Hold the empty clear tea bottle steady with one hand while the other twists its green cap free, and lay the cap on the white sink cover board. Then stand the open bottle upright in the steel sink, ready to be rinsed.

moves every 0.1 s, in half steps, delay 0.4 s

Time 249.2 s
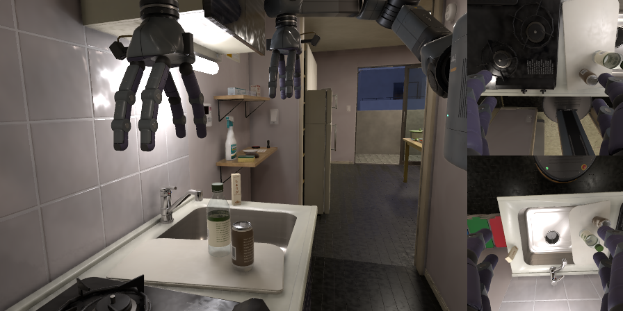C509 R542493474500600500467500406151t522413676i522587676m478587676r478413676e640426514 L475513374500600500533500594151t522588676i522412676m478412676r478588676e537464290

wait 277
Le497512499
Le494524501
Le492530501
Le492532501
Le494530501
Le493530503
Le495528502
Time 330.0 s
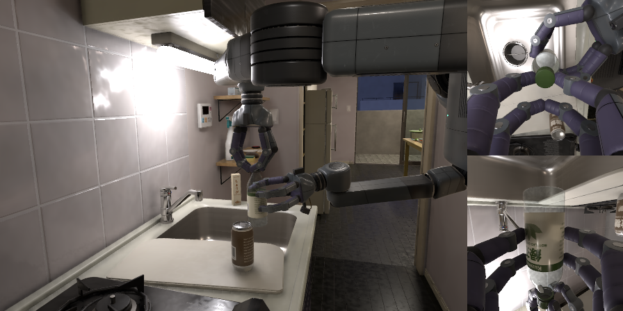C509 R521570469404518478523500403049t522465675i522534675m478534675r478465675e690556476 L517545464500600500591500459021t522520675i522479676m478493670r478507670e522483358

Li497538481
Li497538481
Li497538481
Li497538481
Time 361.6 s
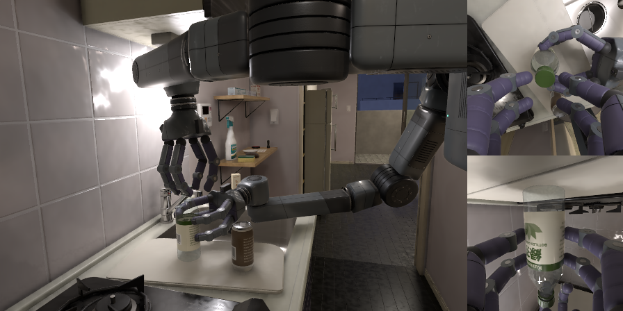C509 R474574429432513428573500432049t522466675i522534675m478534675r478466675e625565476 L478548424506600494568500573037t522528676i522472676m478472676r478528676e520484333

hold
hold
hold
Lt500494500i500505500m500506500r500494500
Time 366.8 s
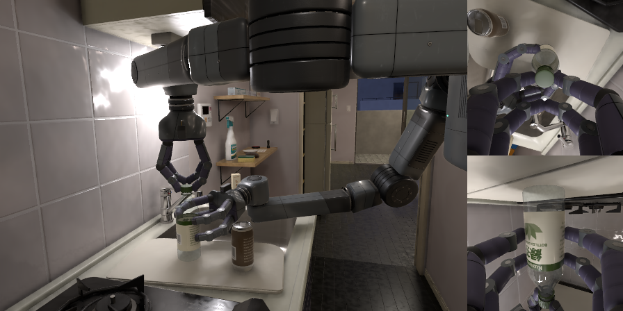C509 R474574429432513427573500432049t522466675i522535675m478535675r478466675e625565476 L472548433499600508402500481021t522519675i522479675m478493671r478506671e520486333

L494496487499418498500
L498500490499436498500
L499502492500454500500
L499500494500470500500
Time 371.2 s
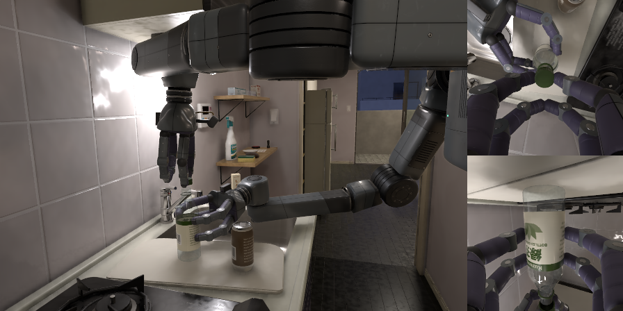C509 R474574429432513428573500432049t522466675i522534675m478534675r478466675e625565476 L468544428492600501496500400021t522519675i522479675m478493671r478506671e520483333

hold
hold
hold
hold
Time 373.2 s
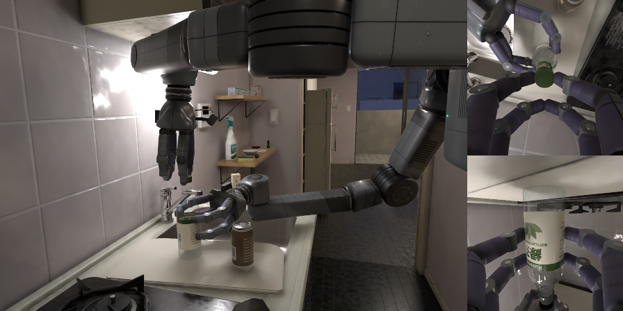C509 R476572430431513428572500431049t522466675i522535675m478534675r478466675e629565478 L468541428492600501496500400021t522519675i522479675m478493671r478506671e520482333

R563500553500516500500e585502499 L491570495i499519493m500505498r500495497
R562498551500516500500e582496498 L489588494t500488495m500504498r500496498
R562498551498518501500e583492494 L488598492t500488496i499518494
R563500553498518501500 L488602492
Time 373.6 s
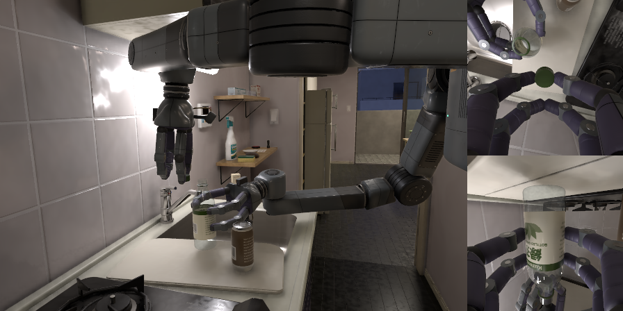C509 R485571439425513435565500424049t522466675i522535675m478534675r478466675e641566481 L467542427492600501496500400022t522519676i522478676m478492671r478507672e520483333

R562500551499516503500 L490600493m500504499
R560500552501516502500 L494596496
R559500550500516500500 L497588497
R553498545498516501500 L499568498
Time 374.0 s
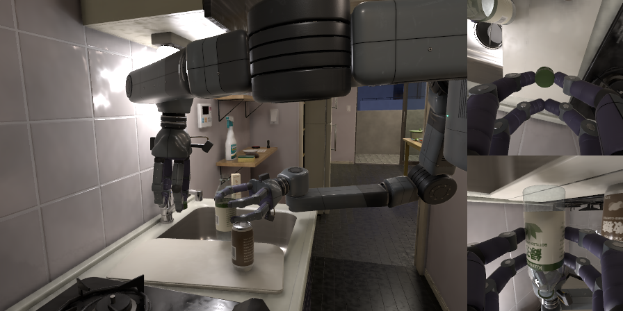C509 R501571452416514448553499415049t522466675i522535675m478534675r478466675e665564481 L464564426492600500496500400022t522520676i522478676m478492671r478508672e521492333

R542500536498512501500 L500546500
R528500525500508500500 L499528498
R515500515501506502500 L500518500
R508500508 L500510500
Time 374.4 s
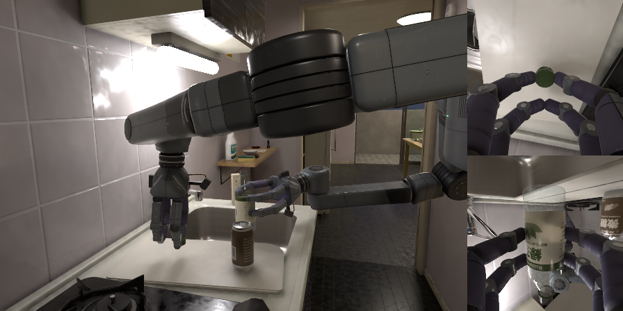C509 R513570463411514457543500410049t522466675i522535675m478534675r478466675e677561479 L463582425492600500496500400022t522520676i522478676m478492672r478508672e521499335

Li499517494m500503498r500497498
Lt500489496r500497499
Li499517494
Li499517494m500503499
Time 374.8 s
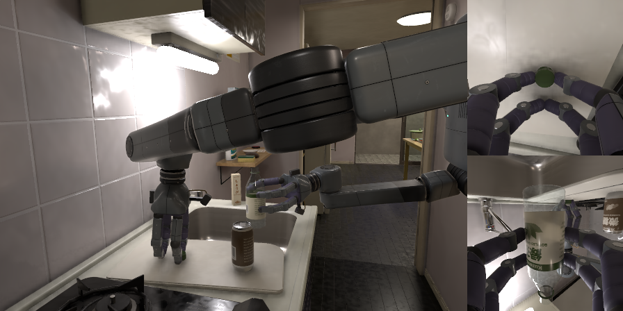C509 R520570469408513464536500407049t522466675i522535675m478534675r478466675e685559474 L463590425492600500496500400022t522520676i522478676m478492672r478508672e522502336

hold
hold
hold
hold
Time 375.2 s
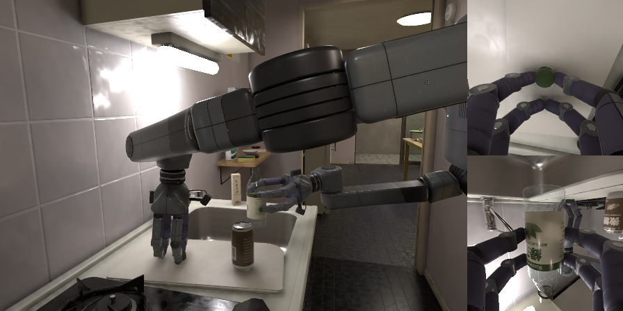C509 R520570469408513464536500407049t522466675i522535675m478534675r478466675e685559474 L463590425492600500496500400022t522520676i522478676m478492671r478508672e522502336

hold
hold
hold
hold
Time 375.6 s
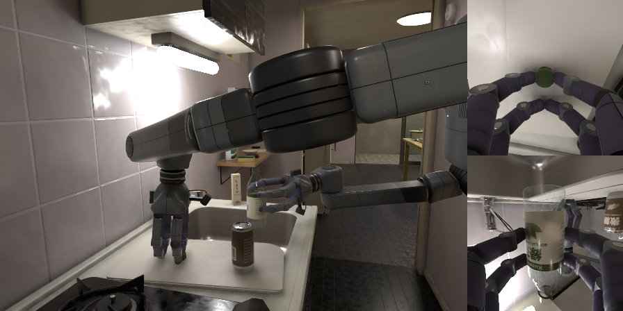C509 R520570469408513464536500407049t522466675i522535675m478534675r478466675e685559474 L463590425492600500496500400022t522520676i522478676m478492672r478508672e522502336

hold
hold
hold
hold
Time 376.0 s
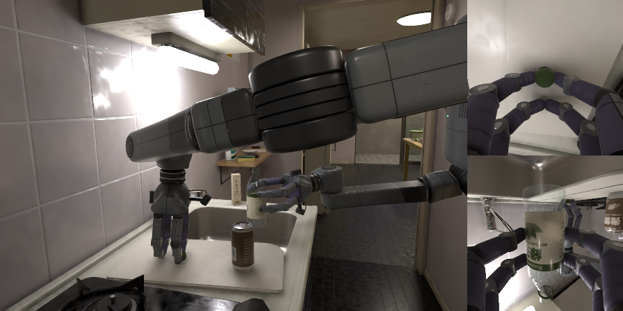C509 R520570469408513464536500407049t522466675i522535675m478534675r478466675e685559474 L463590425492600500496500400022t522520676i522478676m478492672r478508672e522502336

hold
hold
hold
hold
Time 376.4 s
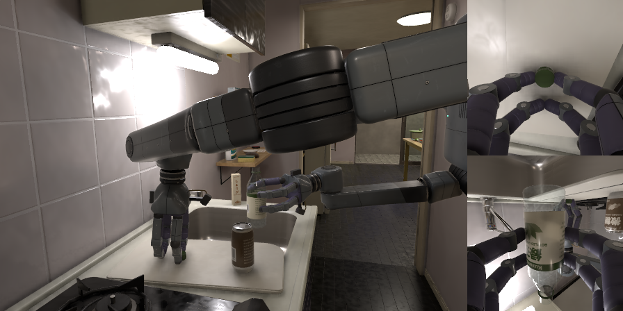C509 R520570469408513464536500407049t522466675i522535675m478534675r478466675e685559474 L463590425492600500496500400022t522520676i522478676m478492672r478508672e522502336

hold
hold
hold
hold
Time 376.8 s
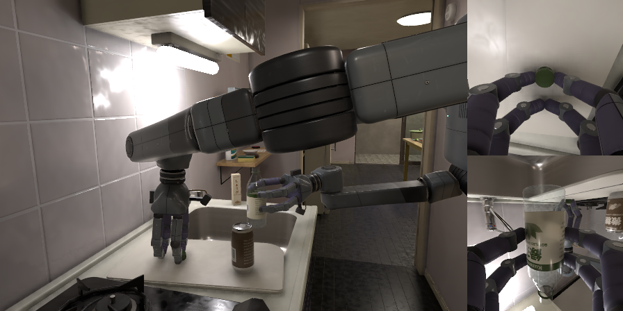C509 R520570469408513464536500407049t522466675i522535675m478534675r478466675e685559474 L463590425492600500496500400022t522520676i522478676m478492672r478508672e522502336

hold
hold
hold
hold
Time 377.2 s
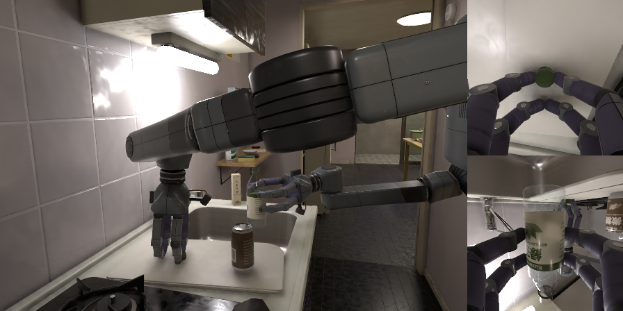C509 R520570469408513464536500407049t522466675i522535675m478534675r478466675e685559474 L463590425492600500496500400022t522520676i522478676m478492672r478508672e522502336

hold
hold
hold
hold
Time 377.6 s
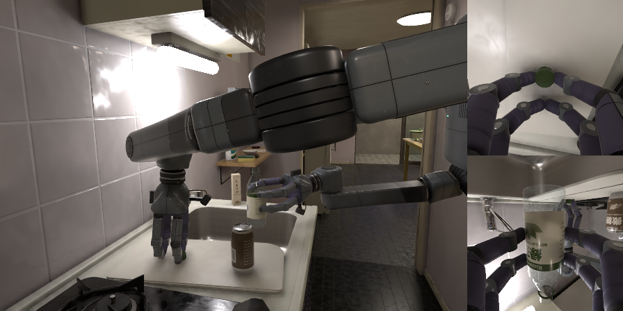C509 R520570469408513464536500407049t522466675i522535675m478534675r478466675e685559474 L463590425492600500496500400022t522520676i522478676m478492672r478508672e522502336

hold
Ri500488498m500487497
hold
hold
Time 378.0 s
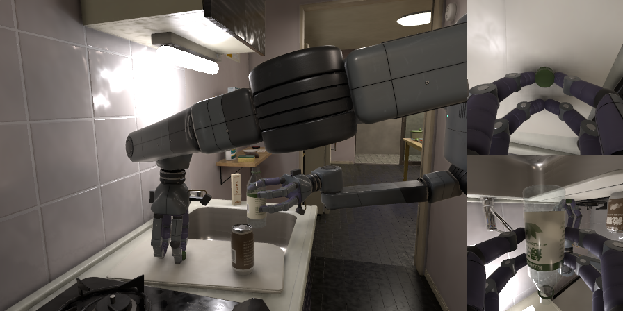C509 R520570469408513464536500407049t522466675i522535675m478534675r478466675e685559474 L463590425492600500496500400022t522520676i522478676m478492672r478508672e522502336

hold
hold
hold
hold
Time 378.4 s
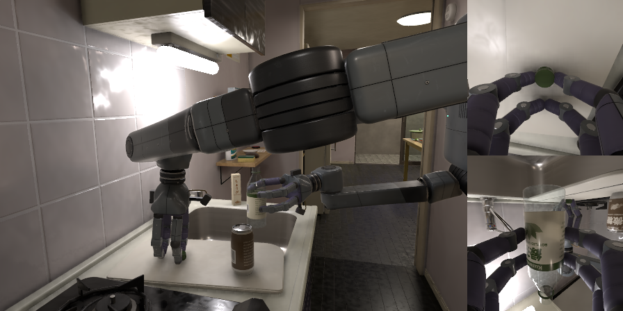C509 R520570469408513464536500407050t522466675i522535675m478534675r478466675e685559474 L463590425492600500496500400022t522520676i522478676m478492672r478508672e522502336

hold
hold
hold
hold
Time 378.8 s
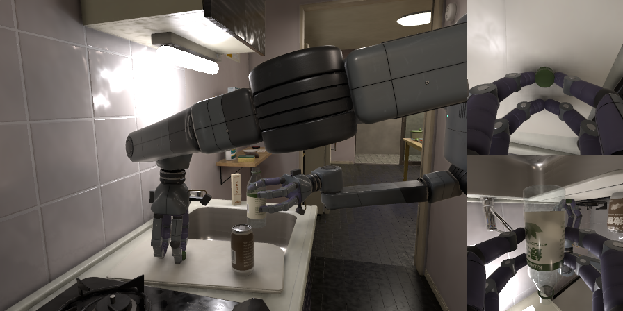C509 R520570469408513464536500407050t522466675i522535675m478534675r478466675e685559474 L463590425492600500496500400022t522520676i522478676m478492672r478508672e522502336

hold
hold
hold
hold
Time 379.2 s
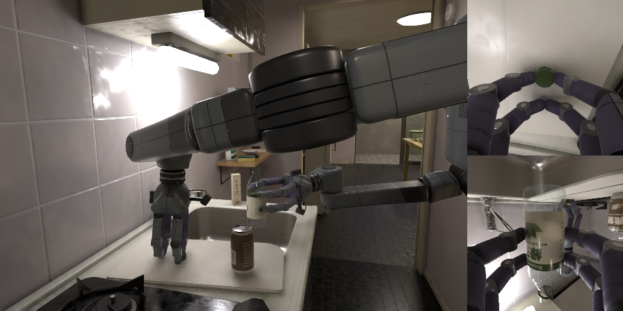C509 R520570469408513464536500407050t522466675i522535675m478534675r478466675e685559474 L463590425492600500496500400022t522520676i522478676m478492672r478508672e522502336

hold
hold
hold
hold
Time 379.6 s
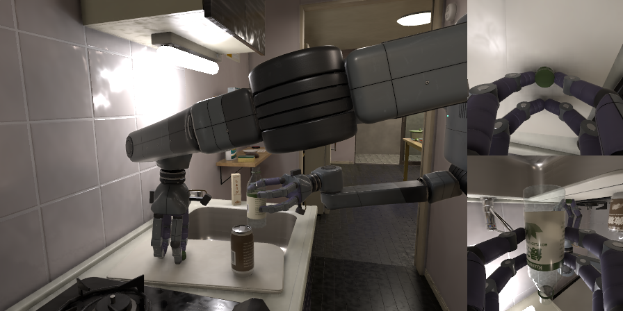C509 R520570469408513464536500407050t522466675i522535675m478534675r478466675e685559474 L463590425492600500496500400022t522520676i522478676m478492672r478508672e522502336

hold
hold
hold
L500504500t500492497i500512496m500502499r500497499
